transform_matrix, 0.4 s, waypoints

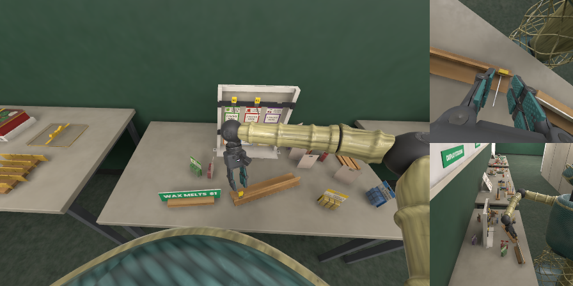R 474 160 88, -29 -37 -89, -79 62 0, 36. Base. Head 33 45. Camera 118 45 688, 59 39 -71, 55 -84 0
matrix: -0.547 -0.786 -0.287 0.474 -0.696 0.618 -0.366 0.160 0.466 -0.001 -0.885 0.088; gripper: 0.036
base: 0.000 0.000 0.000
head: 0.581 0.783

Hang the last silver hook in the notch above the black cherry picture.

matrix: -0.549 -0.786 -0.285 0.466 -0.697 0.618 -0.364 0.151 0.462 -0.001 -0.887 0.062
